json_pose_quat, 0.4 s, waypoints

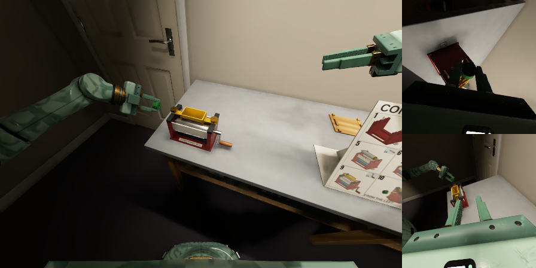R 529 -316 347, 45 81 -38, 87 -49 0, 32. L 626 187 137, 36 -73 -58, 66 -24 71, 31. Base. Head 0 50. Camera 178 0 485, 64 0 -77, 0 -100 0
{"right": {"position": [0.529, -0.316, 0.347], "rotation": [0.281, -0.718, -0.418, -0.480], "gripper": 0.032}, "left": {"position": [0.626, 0.187, 0.137], "rotation": [0.457, 0.788, 0.412, -0.012], "gripper": 0.031}, "base": [0.000, 0.000, 0.000], "head": [0.001, 0.872]}

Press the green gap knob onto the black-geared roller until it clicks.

{"left": {"position": [0.629, 0.183, 0.128], "gripper": 0.000}, "head": [0.001, 0.871]}
